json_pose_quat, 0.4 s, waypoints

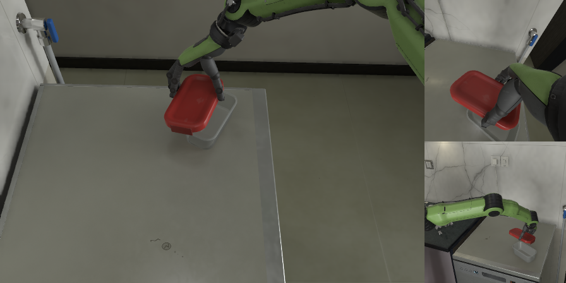R 488 -550 140, -5 38 -92, 97 -22 -14, 95, tips 15 -10 123, 21 101 125, 4 100 125, -12 97 121. Camera 485 77 868, -4 -56 -83, -100 1 4
{"arm": {"position": [0.488, -0.550, 0.140], "rotation": [0.168, -0.773, -0.604, -0.102], "gripper": 0.095, "thumb": [0.015, -0.010, 0.123], "index": [0.021, 0.101, 0.125], "middle": [0.004, 0.100, 0.125], "ring": [-0.012, 0.097, 0.121]}}

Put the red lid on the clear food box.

{"arm": {"position": [0.460, -0.579, 0.107], "rotation": [0.190, -0.812, -0.547, -0.074], "gripper": 0.081, "thumb": [0.014, 0.002, 0.126], "index": [0.021, 0.093, 0.127], "middle": [0.004, 0.096, 0.125], "ring": [-0.012, 0.096, 0.122]}}
